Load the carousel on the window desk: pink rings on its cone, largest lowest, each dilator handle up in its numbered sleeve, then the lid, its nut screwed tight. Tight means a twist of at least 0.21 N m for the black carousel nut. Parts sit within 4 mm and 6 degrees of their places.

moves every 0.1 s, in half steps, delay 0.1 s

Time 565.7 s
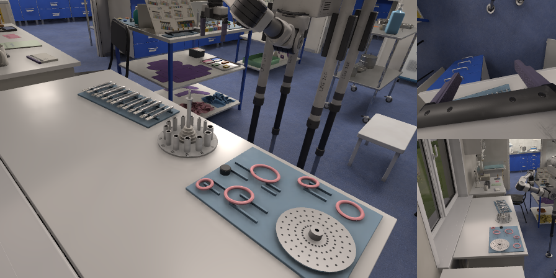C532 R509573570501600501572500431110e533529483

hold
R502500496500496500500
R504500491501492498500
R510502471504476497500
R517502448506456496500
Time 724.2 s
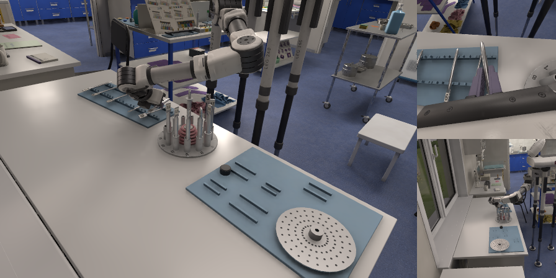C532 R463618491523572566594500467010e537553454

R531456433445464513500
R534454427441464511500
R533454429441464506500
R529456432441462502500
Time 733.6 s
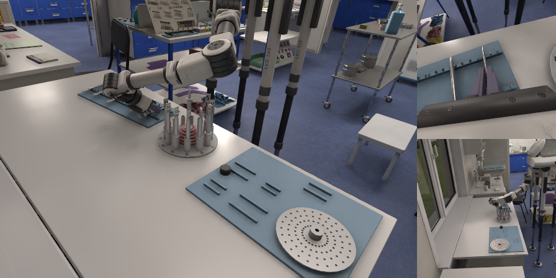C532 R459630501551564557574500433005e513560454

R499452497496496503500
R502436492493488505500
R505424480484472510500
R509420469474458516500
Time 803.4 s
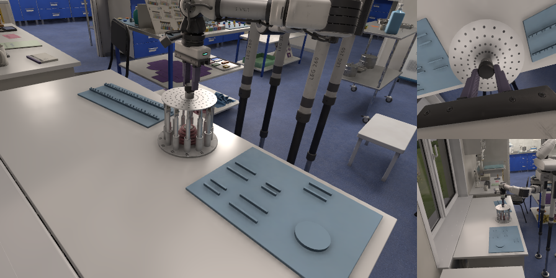C532 R492586456499600500449500586031e580525432

R501504498499610497500
R501504498500610500500
R501504498501608498500
R501504498501608498500
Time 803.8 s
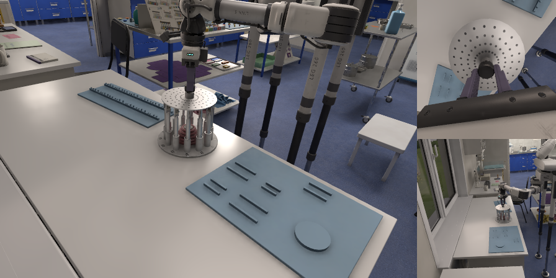C532 R492586455500600500524500597031e579529431

R499504497501608498500
R499504497501608498500e495524497
R499504497501608498500
R498504499499608497500
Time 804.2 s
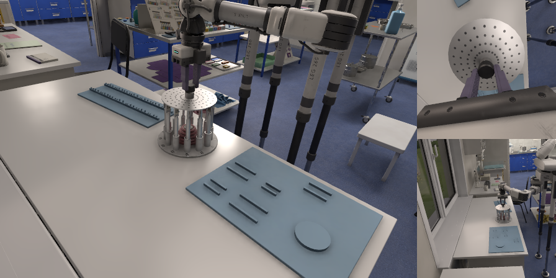C532 R492586455499600500585501552031e579533431

R498504499499608497500
R498504499501608498500
R498504499502608496500
R500504500500608496500
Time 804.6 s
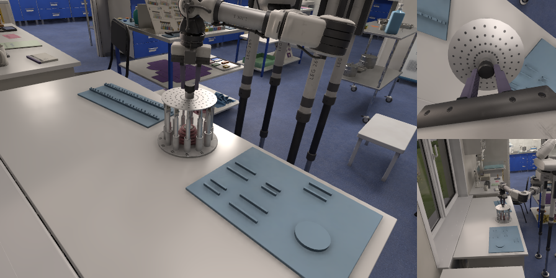C532 R491586455499600500597501478031e578536430

R499504502499608497500e492516498
R499504502499608497500
R499504502499608497500
R499504502499608497500
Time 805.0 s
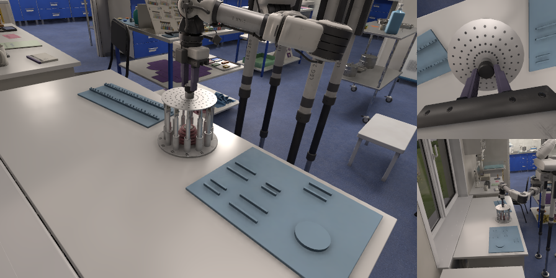C532 R491586455499600500554500416031e577538430

R499504502499610497500
R502504501499602497500
R502504501499566497500
hold
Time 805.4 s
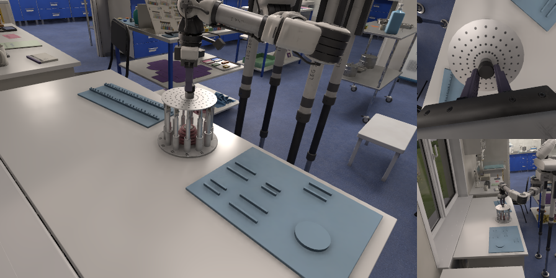C532 R491586456500600500491500400031e577540430

hold
hold
R501502498500500500510
R501502498500500500508
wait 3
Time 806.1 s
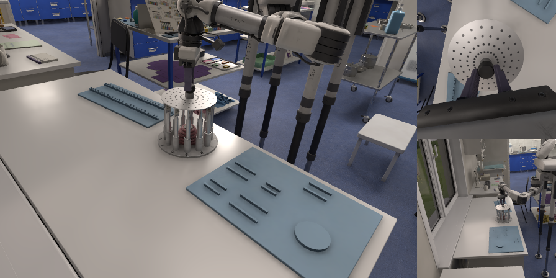C532 R491586456500600500489500401038e577540430

hold
hold
hold
R500502500500456500500e498502499
R501502498499410502500
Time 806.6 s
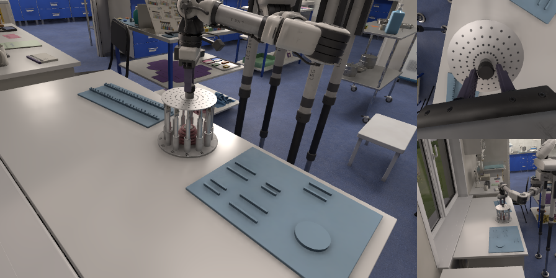C532 R491586455500600500500500400039e577540430

R501502498499388502500
R501502498499386502500
R501502498500386500500
R503502499500388500500e504494500
